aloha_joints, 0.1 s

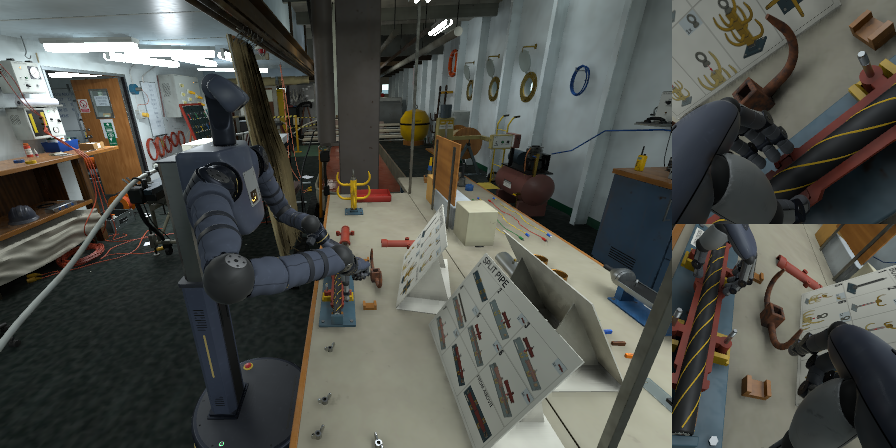R joints 54 64 -79 113 95 -32 -37, 444 -155 149, 7 20 -98, 34 92 21, 71, tips 15 -12 123, 16 106 124, 6 43 76, -10 40 67, -21 39 61. L joints 11 32 -54 123 -2 -80 56, 393 96 57, 0 0 -100, -100 10 0, 40, tips 15 -19 124, 21 -74 125, 4 -75 125, -13 -75 122, -28 -77 109. Torso joints 789. Base. Camera 422 -1035 708, -3 93 -37, 100 1 -3
[0.189, 0.564, -0.936, 2.152, -0.037, -1.395, 0.971, 0.42, 0.015, -0.019, 0.124, 0.021, -0.074, 0.125, 0.004, -0.075, 0.125, -0.013, -0.075, 0.122, -0.028, -0.077, 0.109, 0.943, 1.119, -1.375, 1.979, 1.653, -0.565, -0.642, 0.74, 0.015, -0.012, 0.123, 0.016, 0.106, 0.124, 0.006, 0.043, 0.076, -0.010, 0.040, 0.067, -0.021, 0.039, 0.061, 0.789, 0.000, 0.000, 0.000]

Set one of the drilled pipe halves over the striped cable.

[0.192, 0.563, -0.934, 2.159, -0.033, -1.404, 0.969, 0.42, 0.015, -0.019, 0.124, 0.021, -0.074, 0.125, 0.004, -0.075, 0.125, -0.013, -0.074, 0.122, -0.028, -0.076, 0.109, 0.943, 1.119, -1.375, 1.979, 1.654, -0.566, -0.643, 0.74, 0.015, -0.012, 0.123, 0.016, 0.106, 0.124, 0.006, 0.044, 0.074, -0.010, 0.040, 0.067, -0.022, 0.039, 0.060, 0.789, 0.000, 0.000, 0.000]
